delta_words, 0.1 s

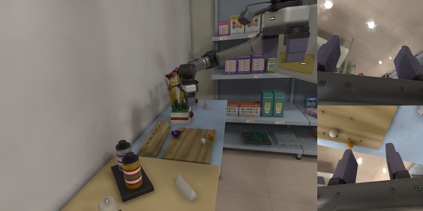R 142 328 1039, 4 100 -1, -10 1 100, 50. L 298 59 508, 0 100 0, -1 0 100, 94. Base. Camera 525, -3 30 95, 100 9 0

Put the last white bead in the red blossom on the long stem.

R right 15 down 41 near 41 cw 1 close 3 L right 0 B500500500
